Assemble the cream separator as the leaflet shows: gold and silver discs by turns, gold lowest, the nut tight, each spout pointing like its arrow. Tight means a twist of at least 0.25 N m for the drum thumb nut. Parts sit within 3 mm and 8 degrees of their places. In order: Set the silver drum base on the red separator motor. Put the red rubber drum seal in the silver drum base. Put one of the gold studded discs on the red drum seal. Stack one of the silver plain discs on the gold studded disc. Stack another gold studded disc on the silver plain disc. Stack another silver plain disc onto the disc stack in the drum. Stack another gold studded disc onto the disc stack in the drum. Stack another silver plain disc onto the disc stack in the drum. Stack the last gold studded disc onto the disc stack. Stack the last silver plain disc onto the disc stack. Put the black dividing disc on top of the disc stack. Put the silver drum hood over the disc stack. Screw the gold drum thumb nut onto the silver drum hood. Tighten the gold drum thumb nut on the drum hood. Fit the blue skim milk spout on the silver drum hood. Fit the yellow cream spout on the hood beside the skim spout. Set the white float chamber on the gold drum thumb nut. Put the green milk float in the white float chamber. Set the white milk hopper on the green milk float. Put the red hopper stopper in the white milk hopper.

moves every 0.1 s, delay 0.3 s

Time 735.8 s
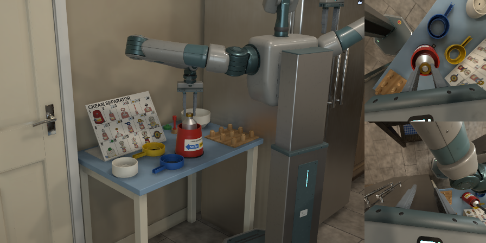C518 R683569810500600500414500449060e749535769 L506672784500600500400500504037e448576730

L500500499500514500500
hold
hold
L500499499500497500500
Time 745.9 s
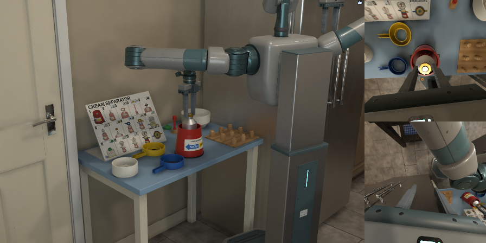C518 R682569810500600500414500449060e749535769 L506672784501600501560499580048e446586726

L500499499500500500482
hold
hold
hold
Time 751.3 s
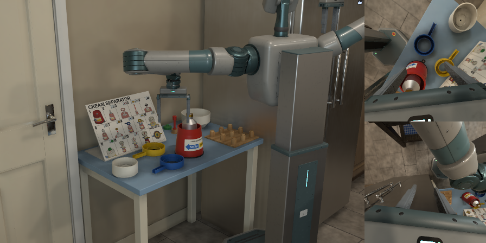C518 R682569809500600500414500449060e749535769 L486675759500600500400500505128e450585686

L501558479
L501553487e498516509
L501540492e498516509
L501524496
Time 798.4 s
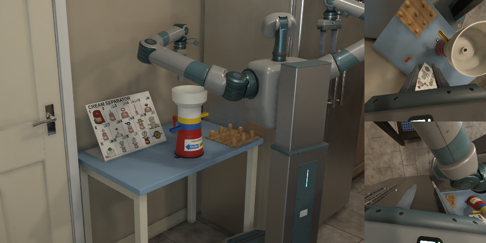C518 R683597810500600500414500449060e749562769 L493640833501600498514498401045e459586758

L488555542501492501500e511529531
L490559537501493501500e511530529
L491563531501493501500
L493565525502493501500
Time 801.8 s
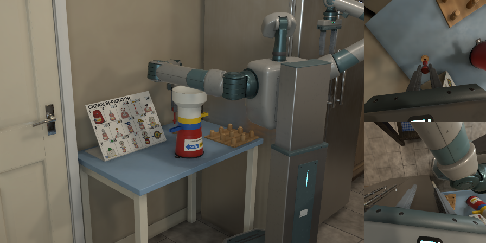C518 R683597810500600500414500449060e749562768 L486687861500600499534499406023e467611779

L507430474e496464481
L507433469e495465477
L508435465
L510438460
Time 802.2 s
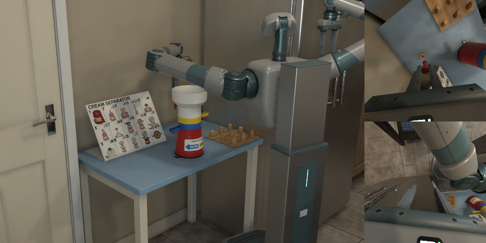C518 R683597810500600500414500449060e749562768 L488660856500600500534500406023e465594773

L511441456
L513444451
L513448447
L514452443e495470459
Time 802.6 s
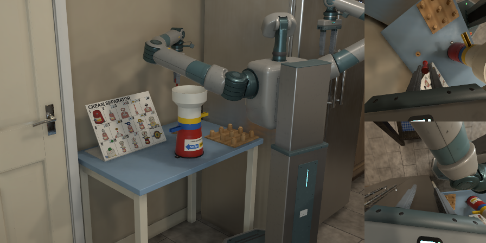C518 R683597810500600500414500449060e749562768 L490641846500600500534500406023e463586766

L515457440e497467454
L517463437e496471452
L518468434e495480453
L518476432e493489453
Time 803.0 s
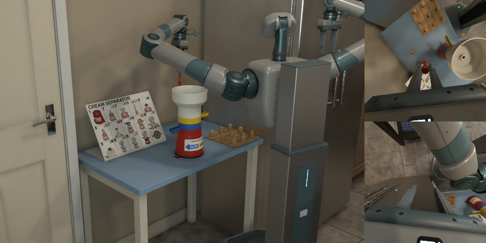C518 R683597810500600500414500449060e749562769 L494624830499600500534500406023e461577754

L518483430e492495452
L517496431e491502452
L516510435e490508455
L513530451
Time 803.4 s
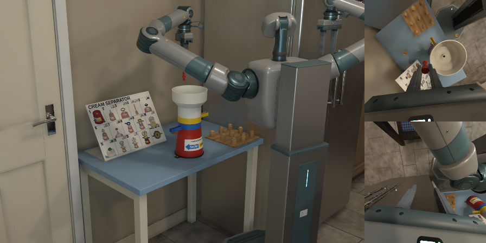C518 R683597809500600500414500449060e749562769 L501611806499600500534500406023e459568734

L508544469
L504552486
L502549495
L501533498
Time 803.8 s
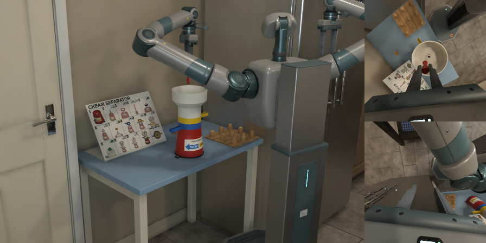C518 R683597809500600500414500449060e749562769 L505614787499600500534500406023e456570723

L501517498
hold
hold
hold
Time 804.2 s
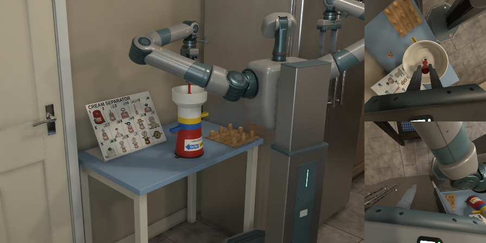C518 R682597810500600500414500449060e749562769 L506630784500600499534499406023e453578721

hold
hold
L501507499e500499498
L501514499e498504499
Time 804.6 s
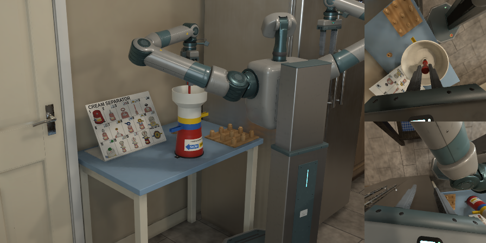C518 R683597809500600500414500449060e749562769 L506631784500600499534499406023e453579721

L501520499e497507499
L500520499
L500514499
hold
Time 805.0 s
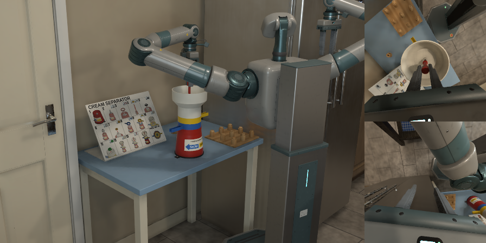C518 R682597810500600500414500449060e749562769 L506633784500600499534499406023e453579721

hold
hold
hold
hold
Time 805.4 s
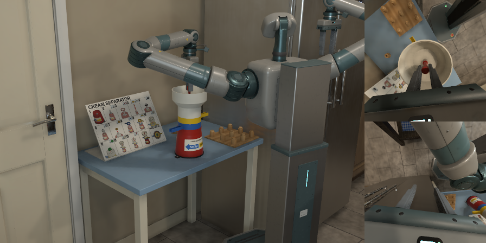C518 R682597810500600500414500449060e749562769 L506639784500600499534499406023e452582721

L500500500500500500521
hold
hold
L501499499
L500493498
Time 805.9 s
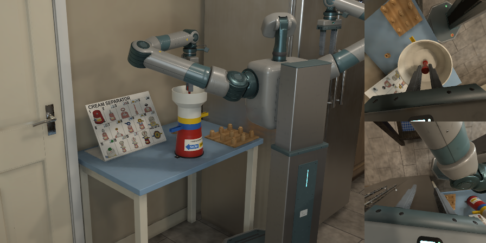C518 R682597810500600500414500449060e749562769 L506639784500600499534499406030e452582721

L498482496
L492471491
L484462482
L475459473
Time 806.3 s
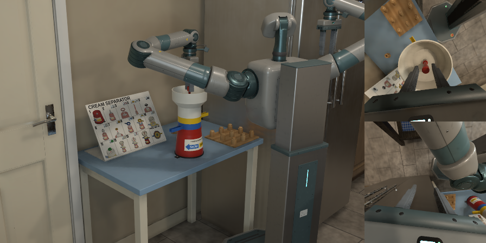C518 R682597810500600500414500449060e749562769 L506637784500600499534499406044e452581721

L468459466e500503458
L467465465e501505459
L471471469
L479480477
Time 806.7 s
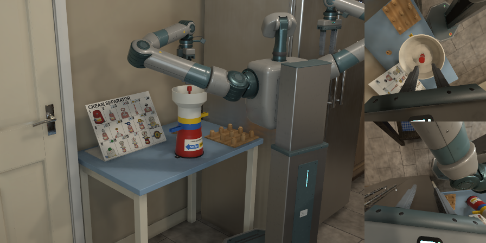C518 R683597810500600500414500449060e749562769 L500626778500600499534499406044e452580714

L488489487
hold
hold
hold
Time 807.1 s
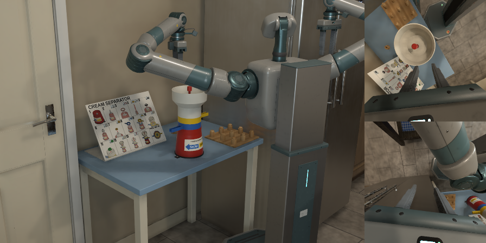C518 R682597809500600500414500449060e749562769 L491617769501600499534499406044e452582702

hold
hold
hold
L501499499
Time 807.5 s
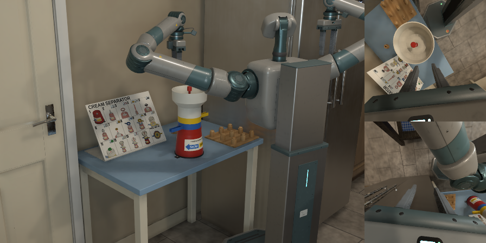C518 R682597810500600500414500449060e749562769 L490617768500600499534499406044e452583701

L502499499
hold
hold
hold
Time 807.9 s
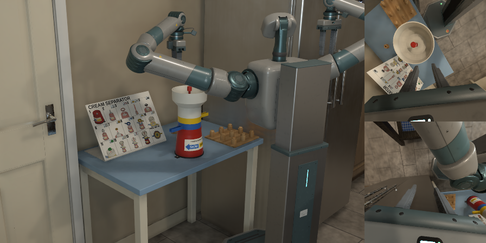C518 R682597810500600500414500449060e749562769 L490617768500600499534499406044e452583701

hold
hold
hold
hold
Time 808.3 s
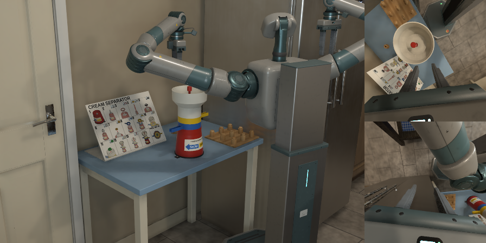C518 R682597810500600500414500449060e749562769 L490616768500600499534499406044e452583701

done
